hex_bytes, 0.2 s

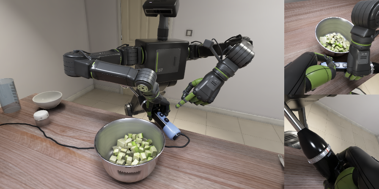R 62 394 598, -8 100 -3, 67 7 74, 18, tips 15 29 123, 20 63 124, 5 61 124, -12 64 121, -27 67 108. L 182 274 556, -35 73 59, 51 -38 77, 0, tips 33 -81 95, 28 -107 124, 5 -40 66, -10 -36 64, -22 -36 59. Camera 1371, 1 43 90, 100 -3 0

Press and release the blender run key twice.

800800800800800800F738008008008008008008008008008008008008008008007FD7F8815800800800FFF80380B7F08037EA7FA8008008007FF7F27D68057FC7E5
